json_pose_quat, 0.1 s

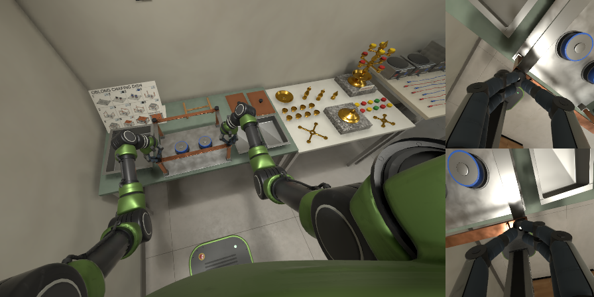R 628 -189 218, 0 -1 -100, -15 -99 1, 5, tips 0 -12 146, 12 10 147, -12 10 147. L 626 206 220, -1 0 -100, 55 -84 -1, 5, tips 0 11 145, 12 -10 146, -12 -12 147. Base. Camera 101 -17 1026, 51 -13 -85, -25 -97 0
{"right": {"position": [0.628, -0.189, 0.218], "rotation": [0.005, 0.997, -0.078, 0.001], "gripper": 0.005, "thumb": [0.000, -0.012, 0.146], "index": [0.012, 0.010, 0.147], "middle": [-0.012, 0.010, 0.147]}, "left": {"position": [0.626, 0.206, 0.220], "rotation": [0.002, -0.958, -0.286, 0.003], "gripper": 0.005, "thumb": [0.000, 0.011, 0.145], "index": [0.012, -0.010, 0.146], "middle": [-0.012, -0.012, 0.147]}, "base": [0.000, 0.000, 0.000]}

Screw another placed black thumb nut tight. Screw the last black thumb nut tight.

{"right": {"position": [0.627, -0.188, 0.218], "rotation": [0.000, 0.975, 0.221, 0.003], "gripper": 0.004, "thumb": [0.000, -0.011, 0.145]}, "left": {"position": [0.628, 0.205, 0.219], "rotation": [0.000, -0.864, -0.503, 0.002], "gripper": 0.004, "thumb": [0.000, 0.010, 0.146], "index": [0.012, -0.011, 0.147], "middle": [-0.012, -0.010, 0.147]}}
